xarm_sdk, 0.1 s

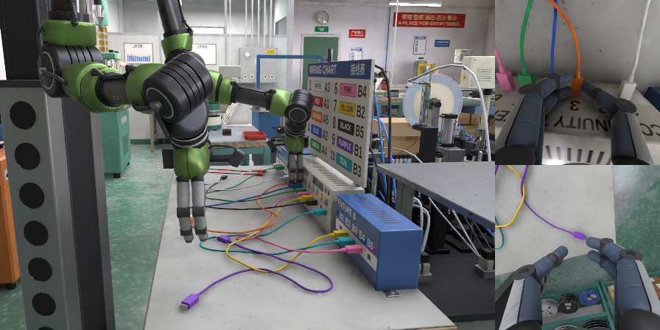R 330 -348 133, 7 -5 -100, 11 -99 6, 28, tips 0 -23 145, 12 21 146, -12 22 147. L 470 267 59, 1 -7 -100, -21 97 -7, 11, tips 0 13 144, 12 -15 146, -12 -14 146. Base. Camera 497 -982 383, -13 97 -22, 99 13 0
right.set_servo_cartesian([329.6, -348.1, 132.7, 176.6, -3.5, 6.7])
right.set_gripper_position(189)
right.move_thumb(0.0, -23.3, 145.4)
right.move_index(11.5, 21.2, 146.2)
right.move_middle(-11.5, 22.3, 146.9)
left.set_servo_cartesian([470.0, 267.1, 59.4, -175.9, -0.4, -167.6])
left.set_gripper_position(71)
left.move_thumb(0.0, 13.3, 143.5)
left.move_index(11.5, -14.5, 146.0)
left.move_middle(-11.5, -14.2, 145.8)
base.move(0.0, 0.0, 0.0)

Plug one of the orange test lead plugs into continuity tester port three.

right.set_servo_cartesian([331.6, -347.3, 132.4, 176.6, -3.4, 6.8])
right.move_index(11.5, 21.2, 146.1)
right.move_middle(-11.5, 22.8, 147.5)
left.set_servo_cartesian([469.6, 266.8, 60.1, -175.9, -0.2, -167.3])
left.set_gripper_position(28)
left.move_thumb(0.0, 14.3, 143.5)
left.move_index(11.5, -15.5, 146.0)
left.move_middle(-11.5, -15.2, 145.8)
